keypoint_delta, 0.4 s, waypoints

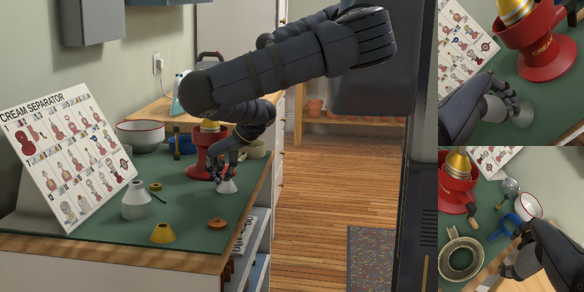R 57 358 1750, 1 100 1, -98 1 -22, 36, tips 15 12 124, 15 82 125, 7 44 75, -10 40 65, -22 39 59. L 9 481 1378, -3 100 1, 92 3 -38, 3, tips 15 -38 125, 24 -55 125, 7 -57 126, -10 -40 65, -21 -39 59. Base. Camera 517, 0 27 96, 100 0 0

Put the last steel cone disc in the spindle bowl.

R500500500496500499504500501t500500500m500500499r500500500l500500500 L500490500497500502505500499t502484494i498506498m499510496r500500496l501500496 B500500500
